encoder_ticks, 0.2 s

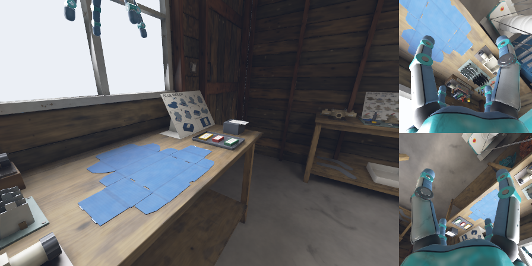R joints 112 17 -52 63 101 -116 -15, 418 27 481, 0 0 -100, 0 100 0, 126, tips 0 -73 123, 72 0 123, 0 72 123, -72 0 123. L joints 93 97 -61 105 -64 111 -54, 355 427 448, 0 0 -100, 0 -100 0, 126, tips 0 73 123, 73 0 123, 0 -73 123, -73 0 123. Torso joints 508. Base. Head 36 18. Camera 151 55 340, 77 56 -31, 59 -80 0
3322,2247,1451,2763,3197,731,1882,126,0,-73,123,72,0,123,0,72,123,-72,0,123,3108,3147,1353,3243,1317,3311,1429,126,0,73,123,73,0,123,0,-73,123,-73,0,123,508,0,0,2048,2462,2254

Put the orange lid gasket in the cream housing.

3322,2245,1450,2756,3195,731,1876,126,0,-73,123,72,0,123,0,72,123,-72,0,123,3107,3143,1352,3239,1315,3312,1428,126,0,73,123,73,0,123,0,-73,123,-73,0,123,508,-23,1,2037,2462,2254
